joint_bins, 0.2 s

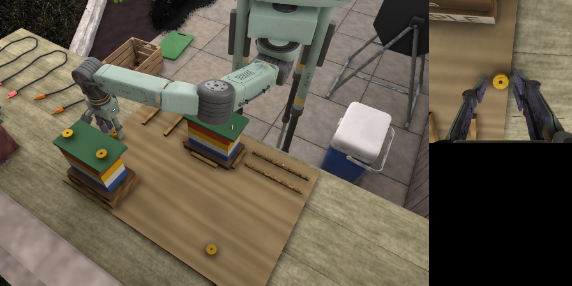R joints 18 108 94 83 72 89 -83, 512 -498 40, 0 0 -100, -29 -96 0, 46. Torso joints 617. Base. Camera 1076 -22 824, -59 -13 -80, -21 98 0

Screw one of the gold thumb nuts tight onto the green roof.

128 127 129 129 129 127 128 98 128 128 128 128
